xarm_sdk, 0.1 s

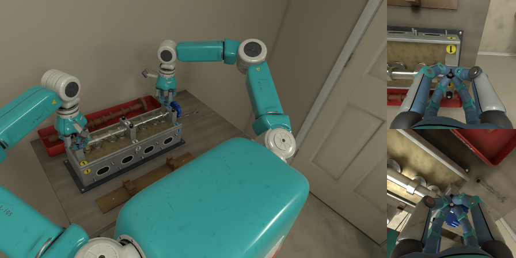R 520 -225 164, 0 0 -100, -20 -98 0, 7, tips 0 -10 123, 11 0 123, 0 11 123, -10 0 123. L 476 154 164, 0 0 -100, -73 69 0, 7, tips 0 10 123, 12 0 123, 0 -10 122, -8 0 122. Base. Camera -132 300 732, 52 -57 -64, -66 -74 12
right.set_servo_cartesian([520.1, -224.6, 163.8, 180.0, 0.2, -11.3])
right.set_gripper_position(47)
right.move_thumb(0.0, -9.7, 122.9)
right.move_index(10.8, 0.0, 122.6)
right.move_middle(0.0, 10.7, 122.7)
right.move_ring(-9.8, 0.0, 122.7)
left.set_servo_cartesian([475.7, 154.2, 163.7, 179.9, 0.3, -133.3])
left.set_gripper_position(46)
left.move_thumb(0.0, 9.8, 122.5)
left.move_index(12.2, 0.0, 122.7)
left.move_middle(0.0, -10.5, 122.4)
left.move_ring(-7.8, 0.0, 122.2)
base.move(0.0, 0.0, 0.0)

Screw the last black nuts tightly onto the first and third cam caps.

right.set_servo_cartesian([520.1, -224.8, 164.2, 180.0, 0.2, -11.4])
right.set_gripper_position(0)
right.move_thumb(0.0, 14.0, 105.9)
right.move_index(-20.7, 0.0, 97.8)
right.move_middle(0.0, -21.3, 95.7)
right.move_ring(21.2, -1.0, 98.7)
left.set_servo_cartesian([474.0, 151.9, 164.3, 180.0, 0.3, -133.2])
left.set_gripper_position(0)
left.move_thumb(2.0, -6.2, 113.5)
left.move_index(-14.8, 1.0, 104.7)
left.move_middle(5.0, 11.5, 107.4)
left.move_ring(9.2, 1.0, 112.2)
